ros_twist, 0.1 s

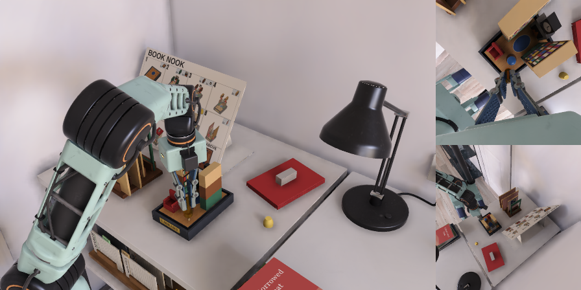R 394 106 97, 0 1 -100, 98 -18 0, 11. Base. Camera -19 -599 817, 48 67 -57, 80 -60 -3

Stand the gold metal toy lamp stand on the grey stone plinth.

twist: {linear: {x: 0.002, y: -0.001, z: -0.029}, angular: {x: 0.00, y: 0.00, z: 0.00}}
gripper: {position: 0.000}
cmd_vel: {linear: {x: 0.000, y: 0.000}, angular: {z: 0.00}}
